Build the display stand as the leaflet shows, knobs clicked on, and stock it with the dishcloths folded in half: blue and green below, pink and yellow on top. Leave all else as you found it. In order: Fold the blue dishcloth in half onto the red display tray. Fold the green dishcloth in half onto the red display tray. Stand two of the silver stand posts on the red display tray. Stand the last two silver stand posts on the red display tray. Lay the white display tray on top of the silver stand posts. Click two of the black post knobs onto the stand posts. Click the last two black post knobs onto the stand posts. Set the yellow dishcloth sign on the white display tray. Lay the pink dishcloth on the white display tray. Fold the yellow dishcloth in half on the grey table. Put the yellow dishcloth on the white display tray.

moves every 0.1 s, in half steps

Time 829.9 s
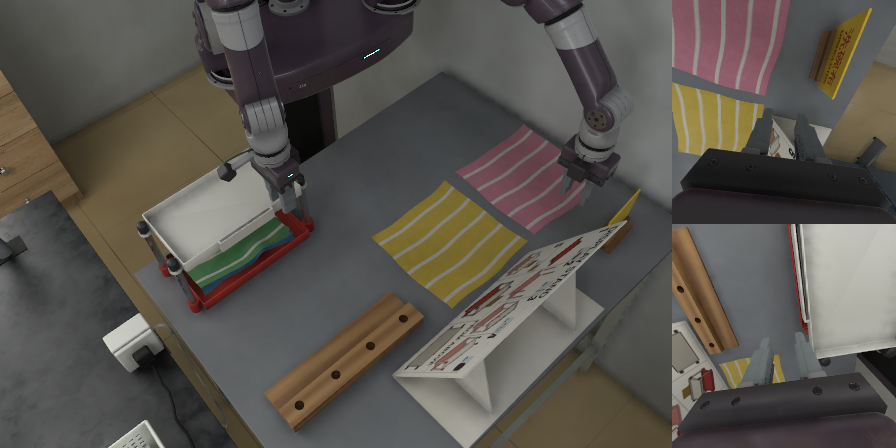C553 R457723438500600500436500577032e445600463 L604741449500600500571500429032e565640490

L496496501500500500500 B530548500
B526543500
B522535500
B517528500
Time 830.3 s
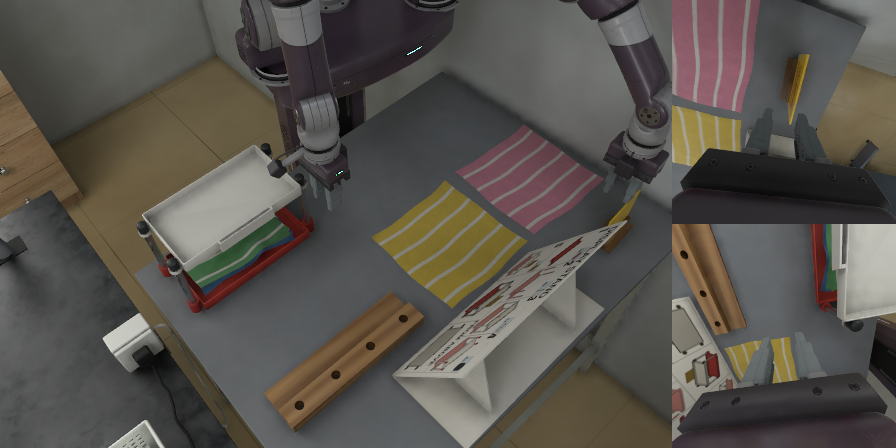C553 R478723439500600500436500577032e466600463 L624741450499600500571500429032e586640491

B512520500
B507512499
hold
hold
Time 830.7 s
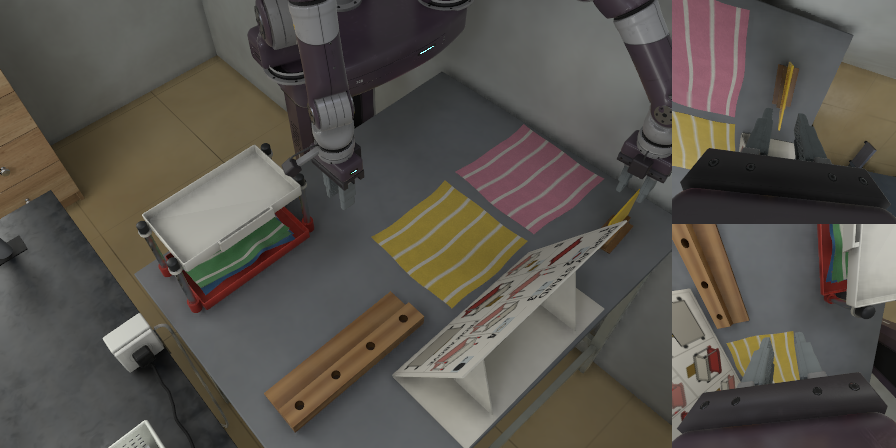C553 R482723439500600500436500577032e473600464 L629741450500600500571500429032e593640491

hold
hold
hold
L506520505500500500497
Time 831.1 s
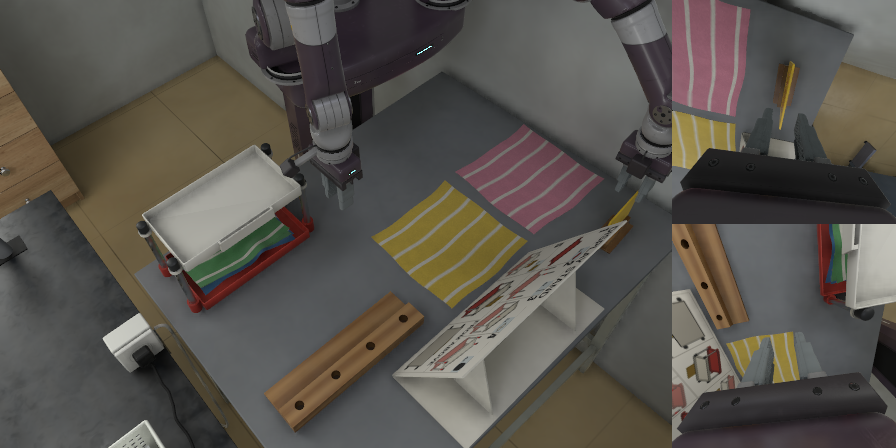C553 R482723439500600500436500577032e473600463 L628741450500600500571500429032e593640491

L510538508
L508544509500502500497
L507542507499502498496
L503540505
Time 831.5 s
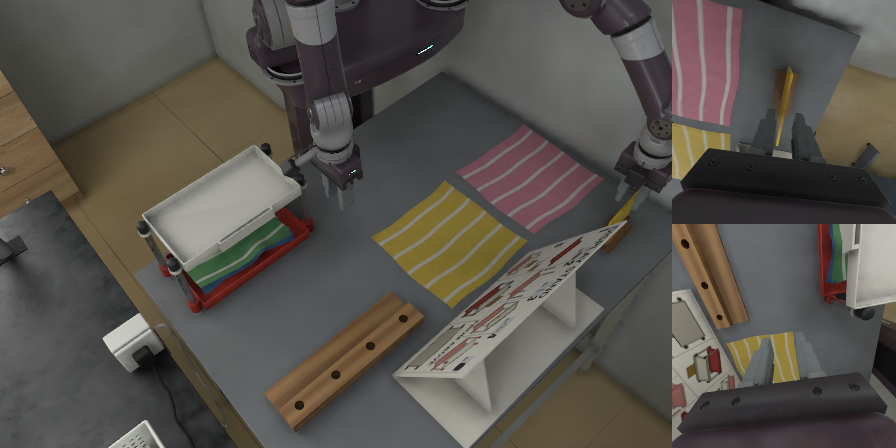C553 R482723439500600500436500577032e473600464 L630751451500600500570500429025e595648490

L499540503500500500497
L498538501
L497538502499500498496
L498536501
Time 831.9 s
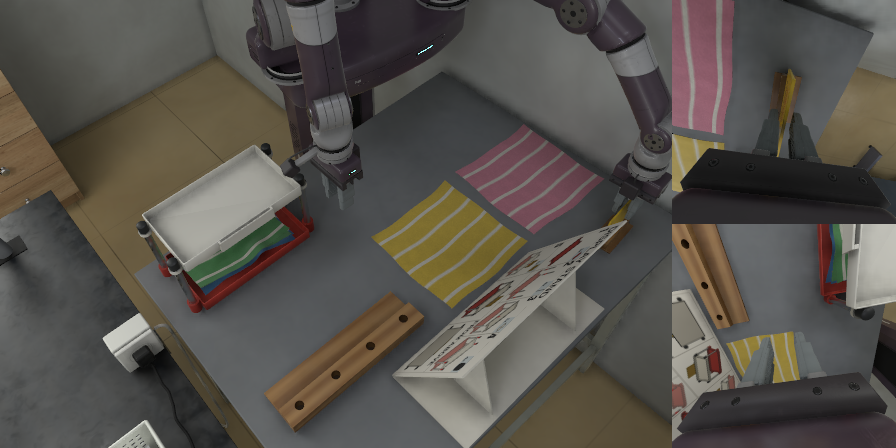C553 R482723439500600500436500577032e473600464 L630759451500600500570500429018e595656490

L498532501
L498518501
hold
L499498503
hold
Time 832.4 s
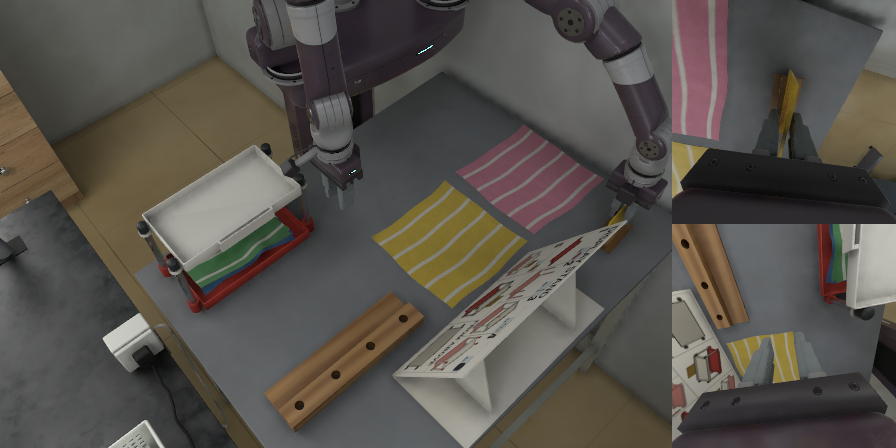C553 R482723439500600500436500577032e473600463 L630763451500600500570500429018e595660490

hold
L498498501
L498498501500500500490
hold
hold
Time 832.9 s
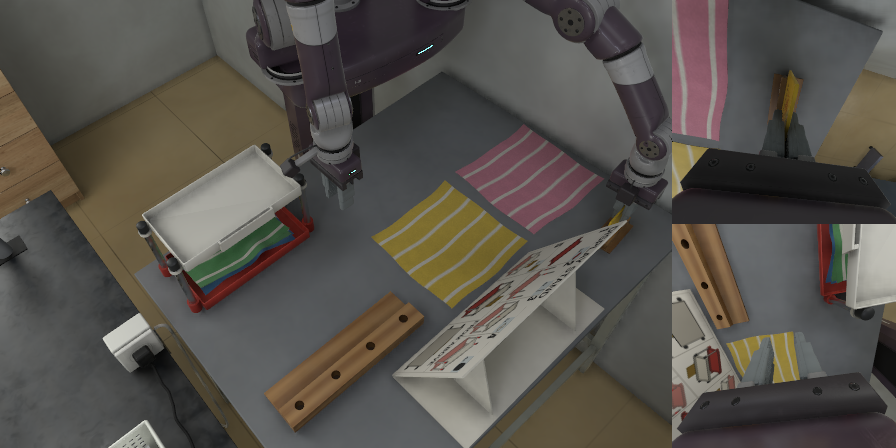C553 R482723439500600500436500577032e473600463 L630763451500600500570500429008e595660490

hold
hold
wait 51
L498488501
L498478501
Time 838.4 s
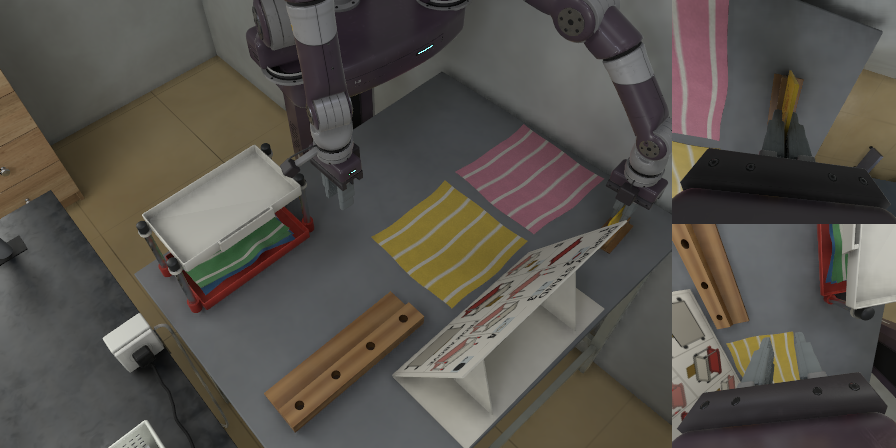C553 R482723439500600500436500577032e473600463 L630762451500600500570500429008e595660490

L498470501
L498464501
L500450500
L497442502
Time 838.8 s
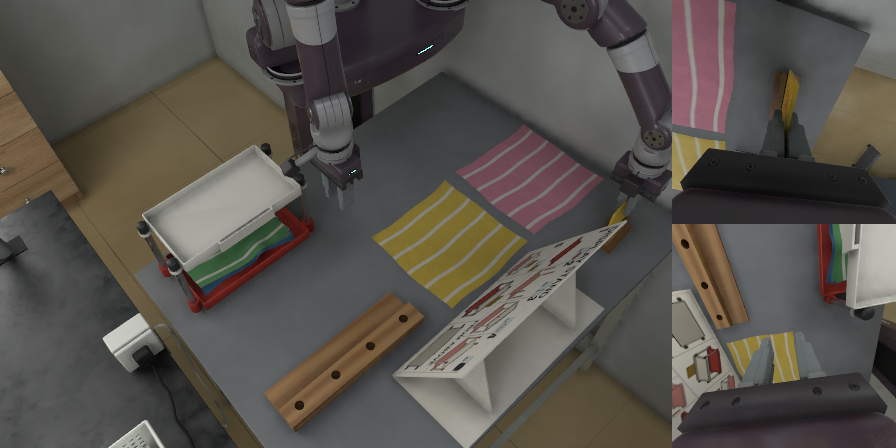C553 R482723439500600500436500577032e473600463 L630755451500600500570499429008e595652490

L485442510
L470444520
L450444532
L434446541
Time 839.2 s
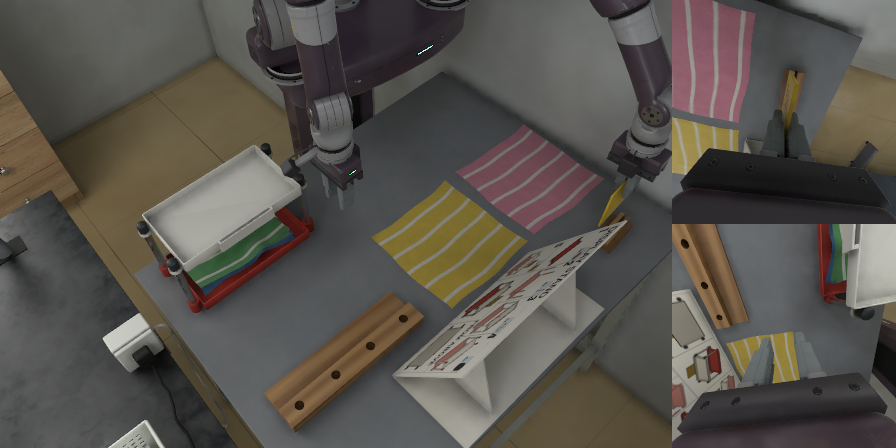C553 R482723439500600500436500577032e473600463 L625743455501600499570499429008e592637492

L426452541
R498498501500500500503 L427458536
R498498501 L432466525
L436470517
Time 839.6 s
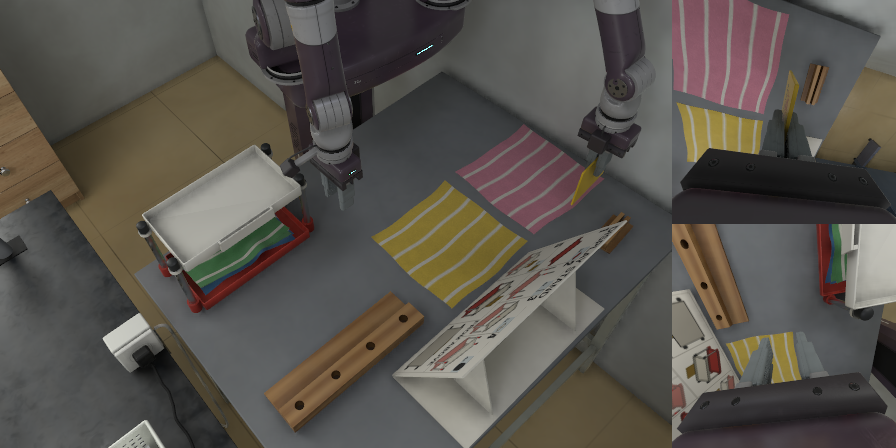C553 R481723439500600500436499577035e473600463 L610735462501600499570499429008e584621494

R497496499 L437472514
R497496499499500498503 L436472513501502502500
R496494498 L432474511
R496494498 L432474508
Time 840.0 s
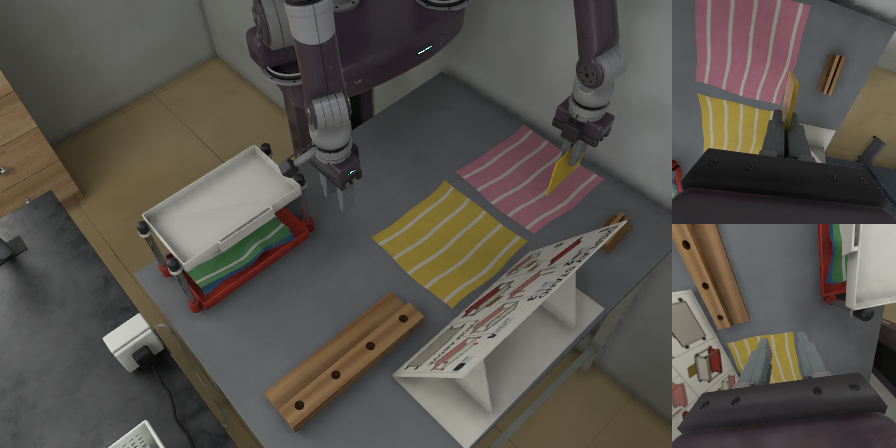C553 R481723438500600500436500577038e473600464 L597729464501600499569499428008e576613495

R495492496 L430474505501502502500
R495492496500500500504 L429474503
R494490495 L428476501
R492490496 L425476501
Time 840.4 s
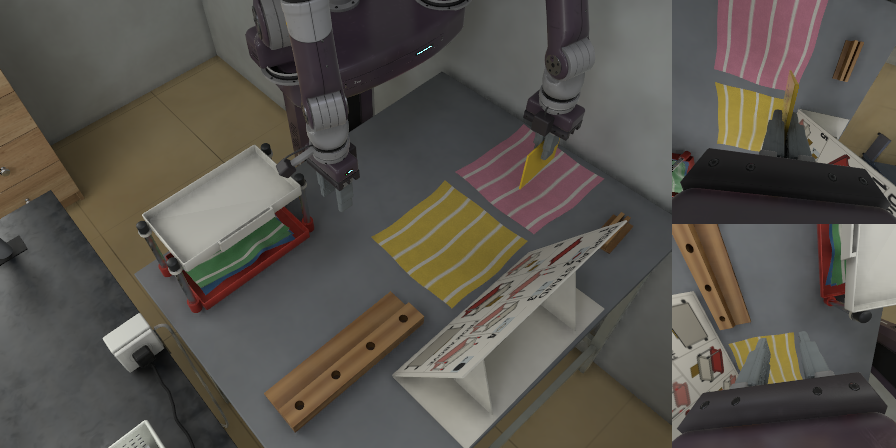C553 R480721437500600500436500577042e472599464 L582724465501600500569499428008e567606496

R492490496 L424478499501502502500
R493488493500500500503 L424478496
R493488493 L422480493
R493486493 L420482490499502503500
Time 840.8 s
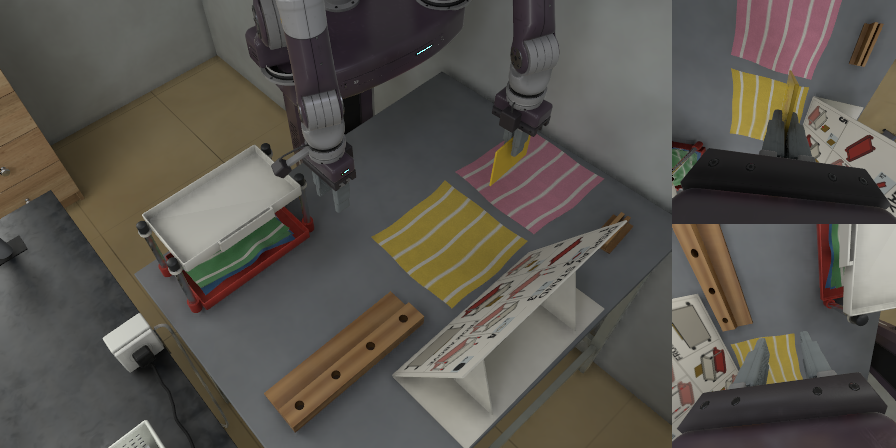C553 R479719435500600500436500577045e470598465 L566719464501600500568500427008e556602496

R492486491 L419482488
R490484490498500501504 L417482485500502500500
R489484491 L415484483500502500500
R489484491 L413486480
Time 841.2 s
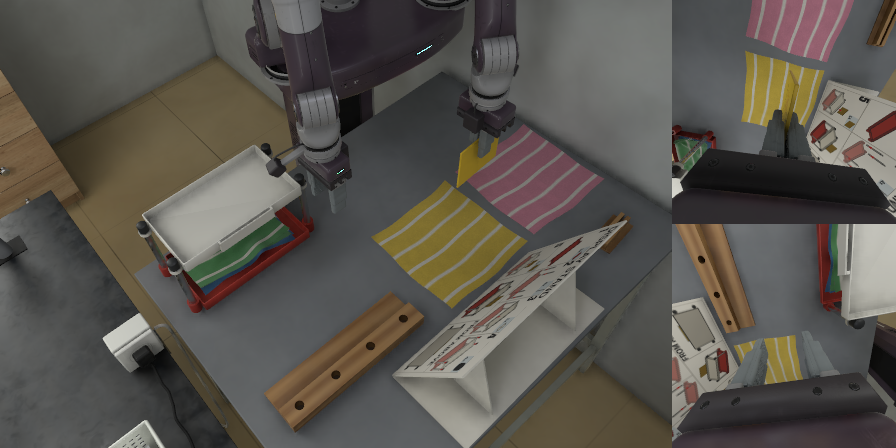C553 R477717433500600500436500577049e469597466 L551716461501600500568499426008e545600496

R490482490 L414486477499502503500
R489482488500500500504 L413488473
R488482489 L412490471499502503500
R488480489 L410492468
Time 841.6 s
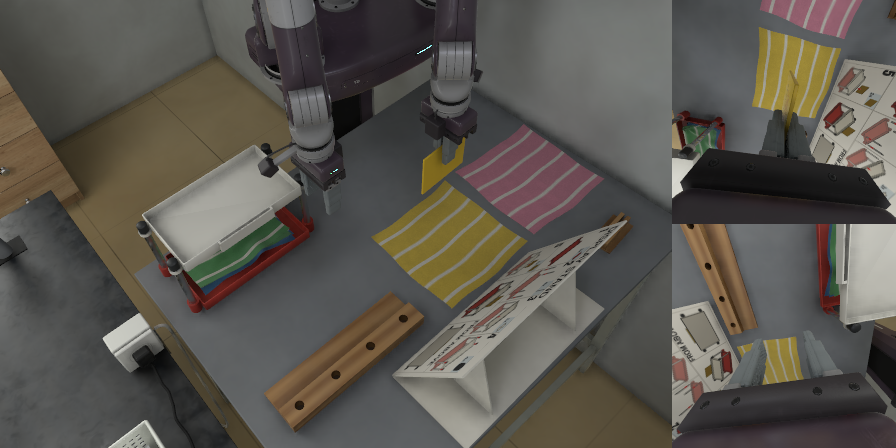C553 R474713430500600500436500577053e467595466 L531714455501600500567500426008e535600495

R488478486 L407492464
R486480487500500500504 L408494462499502503500
R486480487 L408496459
R489480488 L413496458498502501500
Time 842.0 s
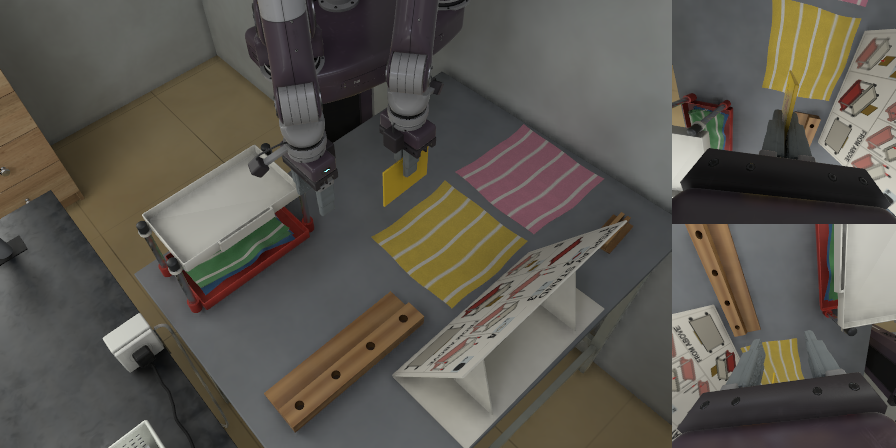C553 R471709426500600500436500577057e466594467 L512713446500600500566500425008e525605492

R493486493 L443498474
hold
hold
hold
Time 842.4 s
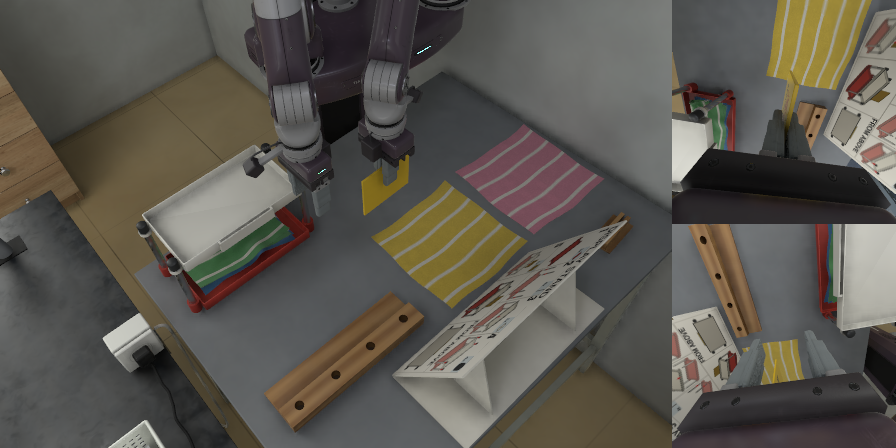C553 R470707425500600500436500577057e465593468 L505712443500600500566500425008e521607490

L499498503
hold
B497494500
B492485500
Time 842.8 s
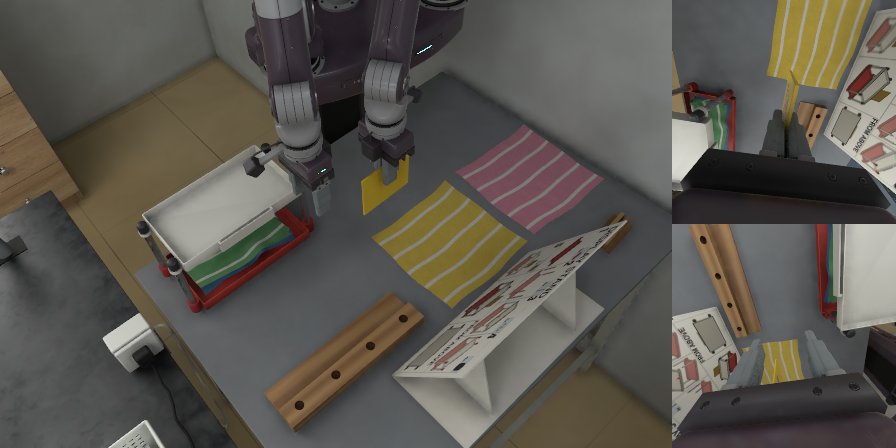C553 R470707425500600500436500577057e464593467 L504712443500600500566500425008e520608490

R497498502 B487474500
B482463500
B478454500
B474448499
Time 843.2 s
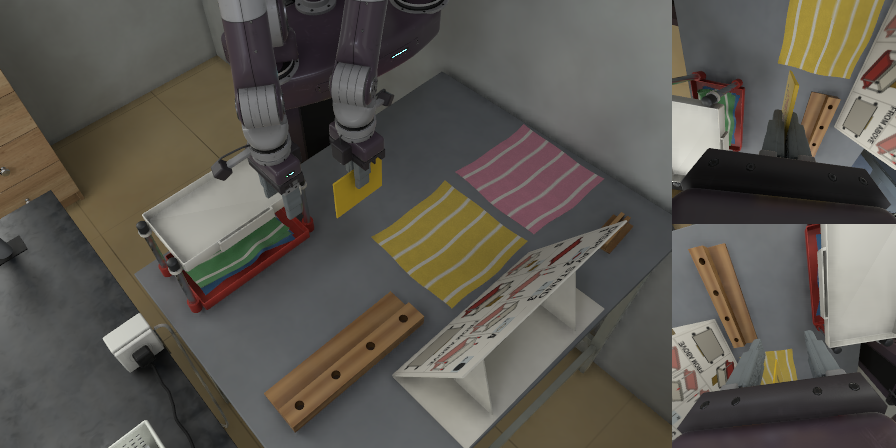C553 R454707424500600500436500577057e448593466 L488712441500600499566500425008e504607489

B472443499
B470440500
L501498502 B470440500
B471443499
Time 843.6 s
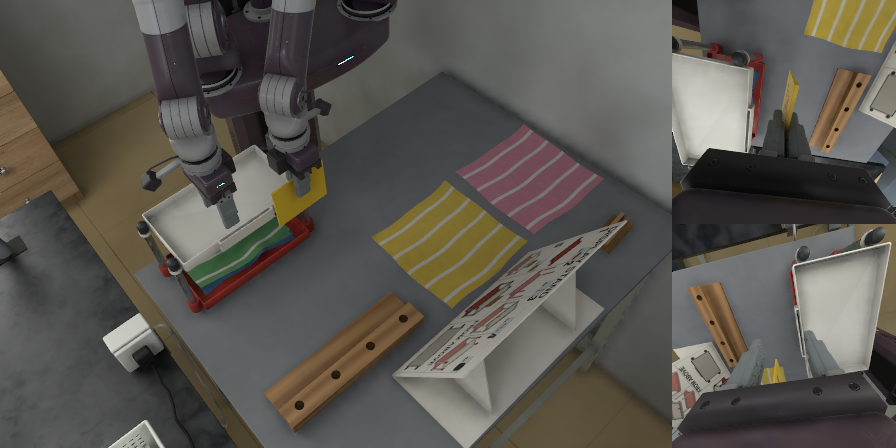C553 R426707420500600500436500577057e421593462 L460712438500600500566500424008e477608485

B474447499
B477453500
B481461500
B486471500
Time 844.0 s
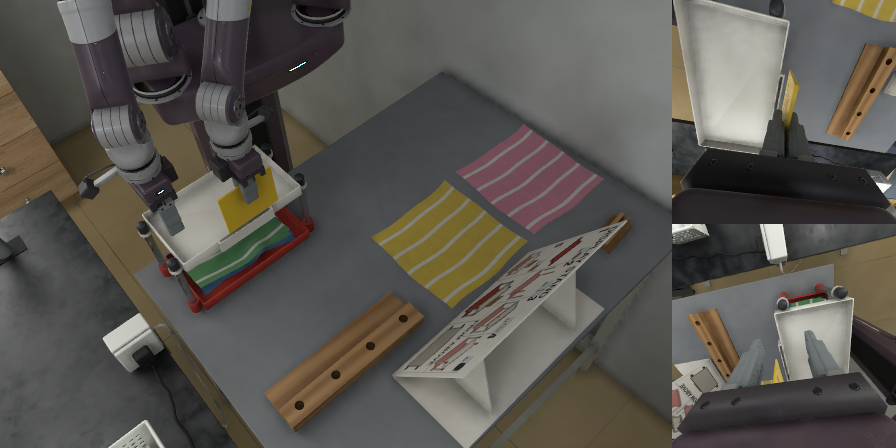C553 R403707417501600500436500577057e399593460 L437712435500600500565499424008e455607483

B491482500
hold
hold
hold
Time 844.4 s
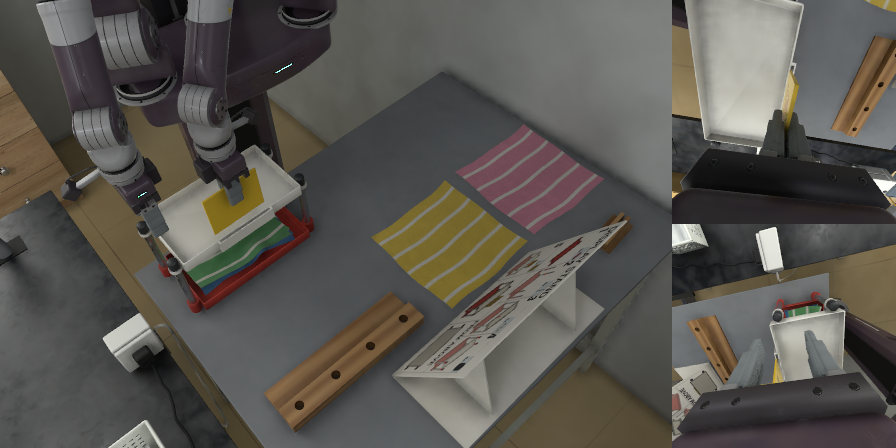C553 R398707417500600500436500577057e394593460 L432712435500600500565500424008e450607482

hold
hold
hold
hold
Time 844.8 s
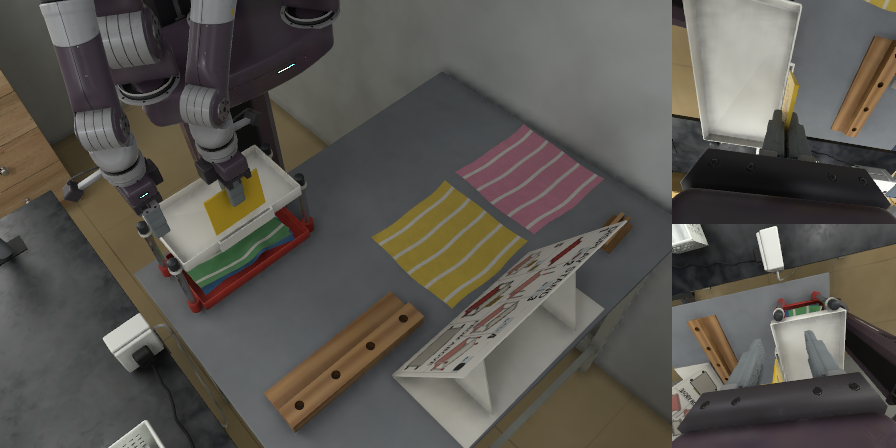C553 R398707417500600500436500577057e393593459 L432713434500600500565500424008e449608482

hold
hold
hold
hold
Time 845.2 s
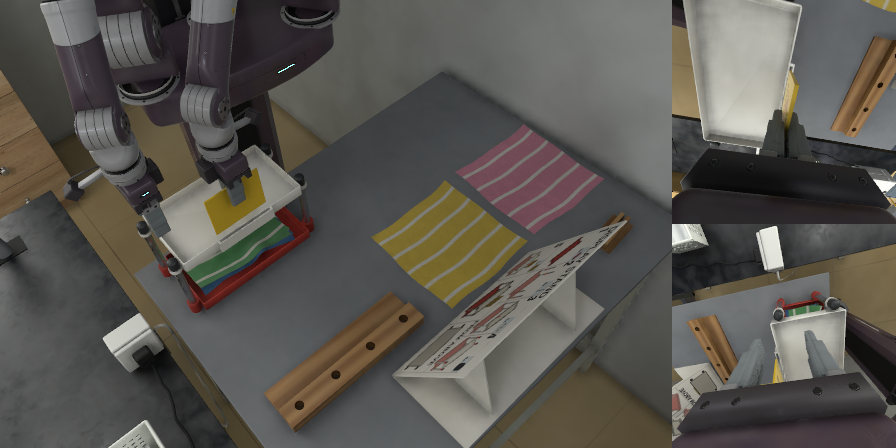C553 R398707417500600500436500577057e393593459 L433712434500600500565500424008e449607482

L499504503
L502508503
L505510504
L505510504500502500500
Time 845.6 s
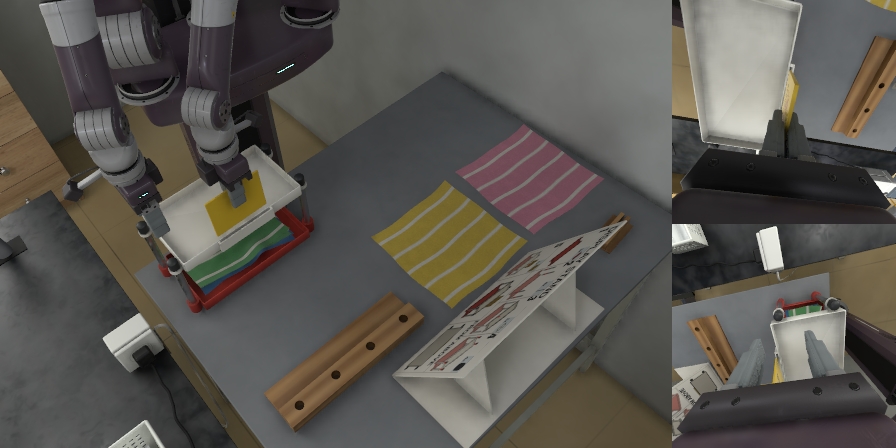C553 R398707417500600500436500577057e393593459 L433714434500600500565500424008e449608481

L503510505
L503510505
hold
hold
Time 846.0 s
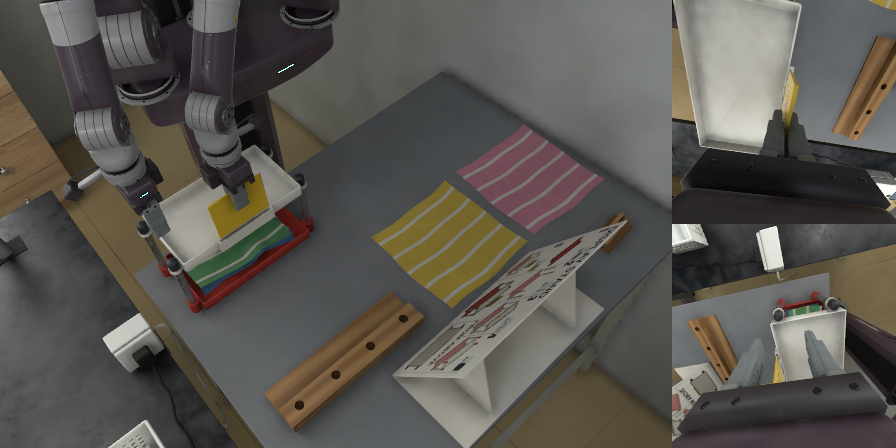C553 R398707417500600500436500577057e393593459 L434716435500600500565500424008e449609481

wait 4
L501498504
hold
hold
hold
L501500502
L500502500
L498504501
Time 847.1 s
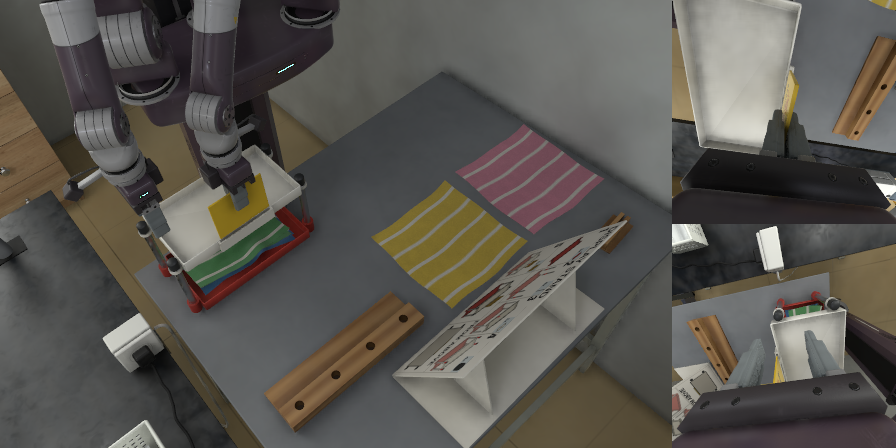C553 R398707417500600500436500577057e393593459 L434717435500600500565500424008e449610480

L499504503498502501500
L501506504
L502506503500500500500
L501508504
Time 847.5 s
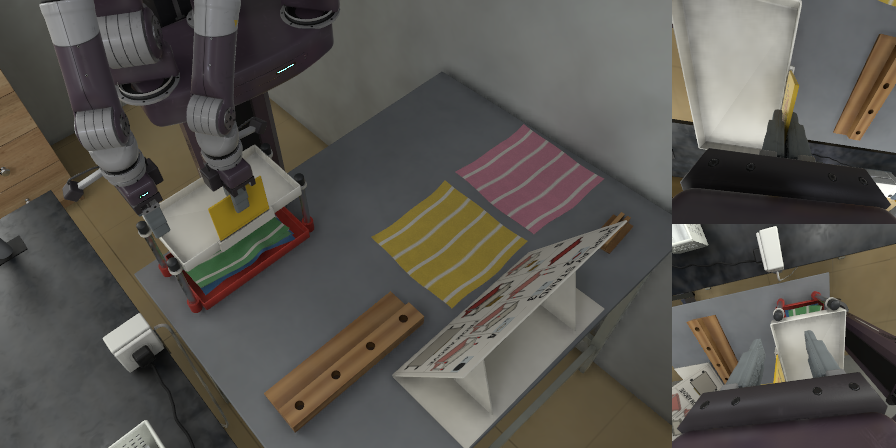C553 R398707417500600500436500577057e393593459 L433718435500600500564500423008e449611480

L499506503
L499504503
hold
hold
